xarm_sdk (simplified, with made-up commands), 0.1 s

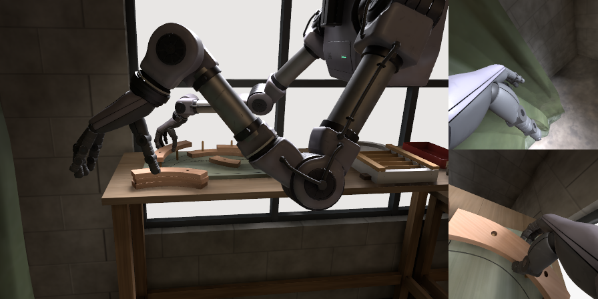R 615 -522 72, -1 0 -100, 96 -28 -1, 44, tips 15 16 124, 23 75 125, 5 74 125, -13 72 122, -33 70 109. L 529 328 291, 0 0 -100, -100 0 0, 96, tips 15 12 123, 26 -105 124, 5 -106 125, -16 -106 122, -40 -102 103. Base. Camera 340 886 493, 2 -96 -29, -100 -2 1
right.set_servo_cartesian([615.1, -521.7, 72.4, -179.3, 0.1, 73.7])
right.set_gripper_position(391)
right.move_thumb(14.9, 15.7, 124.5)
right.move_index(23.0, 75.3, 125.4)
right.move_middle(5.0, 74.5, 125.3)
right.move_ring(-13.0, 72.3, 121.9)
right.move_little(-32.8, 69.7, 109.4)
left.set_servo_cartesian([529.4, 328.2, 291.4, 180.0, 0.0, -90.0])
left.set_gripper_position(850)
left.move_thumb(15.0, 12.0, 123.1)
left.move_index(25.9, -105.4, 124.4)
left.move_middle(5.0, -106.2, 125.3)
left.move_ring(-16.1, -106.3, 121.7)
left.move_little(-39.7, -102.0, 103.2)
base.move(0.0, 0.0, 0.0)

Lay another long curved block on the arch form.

right.set_servo_cartesian([615.4, -521.7, 53.4, -179.4, 0.1, 73.7])
right.set_gripper_position(259)
right.move_thumb(16.3, 33.4, 121.5)
right.move_index(22.0, 65.4, 123.5)
right.move_middle(5.0, 69.2, 124.0)
right.move_ring(-13.0, 69.4, 120.7)
right.move_little(-32.4, 69.6, 109.4)
left.set_servo_cartesian([529.5, 328.2, 291.5, 180.0, 0.0, -90.0])
base.move(0.1, 0.0, 0.0)
